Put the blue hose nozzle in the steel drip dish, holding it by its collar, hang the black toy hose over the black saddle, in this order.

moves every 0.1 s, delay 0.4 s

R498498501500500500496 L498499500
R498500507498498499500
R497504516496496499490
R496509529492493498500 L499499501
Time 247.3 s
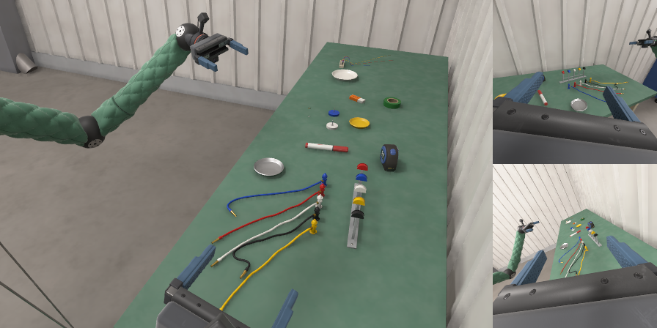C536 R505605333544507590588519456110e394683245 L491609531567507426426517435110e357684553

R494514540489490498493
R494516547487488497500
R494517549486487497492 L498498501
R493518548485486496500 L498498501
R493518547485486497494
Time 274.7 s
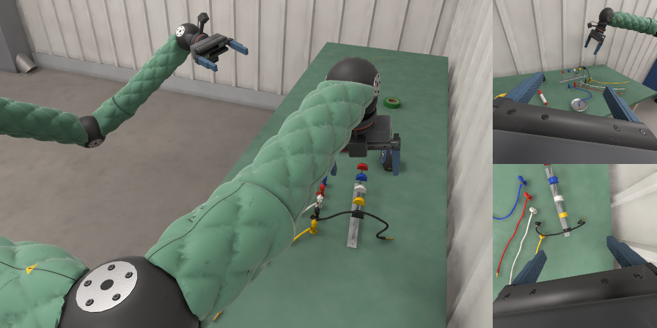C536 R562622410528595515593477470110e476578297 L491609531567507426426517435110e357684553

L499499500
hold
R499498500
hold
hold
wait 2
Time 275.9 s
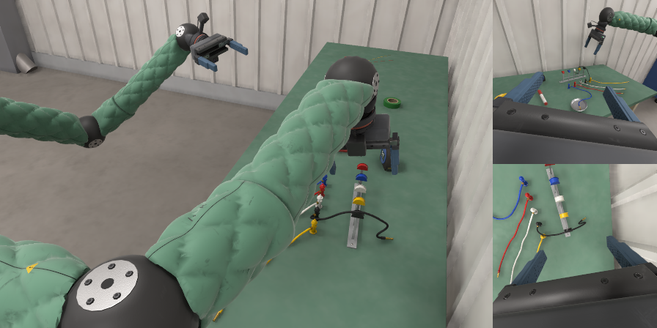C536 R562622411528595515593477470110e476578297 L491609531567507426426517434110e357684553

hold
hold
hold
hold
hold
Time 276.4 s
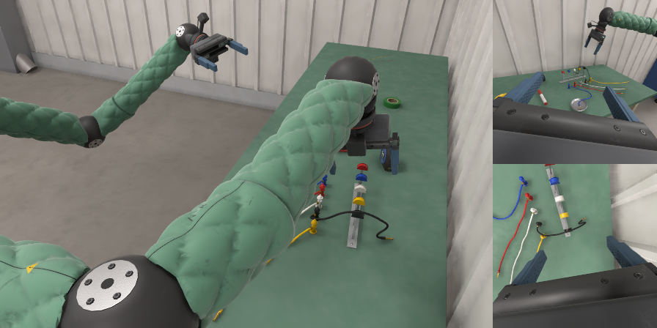C536 R562622411528595515593477470110e476578297 L491609531567507426426517434110e357684553

done
